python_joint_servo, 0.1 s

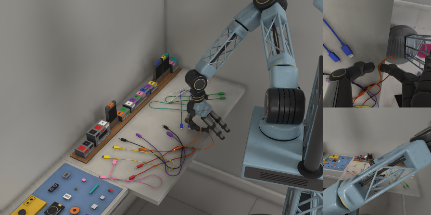R joints 79 62 55 132 -79 50 -129, 410 -221 853, -14 6 -99, -96 24 15, 7, tips 0 -18 159, 30 124 157, 0 12 160, -30 125 157. Torso joints 592. Base. Camera 116 1435 2290, 22 -76 -61, -96 -27 -2
arm.servo_j([1.387, 1.080, 0.959, 2.312, -1.379, 0.871, -2.255])
arm.gripper.move(0.007)
arm.move_thumb(0.000, -0.018, 0.159)
arm.move_index(0.030, 0.124, 0.157)
arm.move_middle(0.000, 0.012, 0.160)
arm.move_ring(-0.030, 0.125, 0.157)
torso.move(0.592)
base.move(0.000, 0.000, 0.000)

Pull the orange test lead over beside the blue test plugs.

arm.gripper.move(0.000)
arm.move_thumb(0.000, -0.013, 0.158)
arm.move_middle(0.000, 0.007, 0.160)
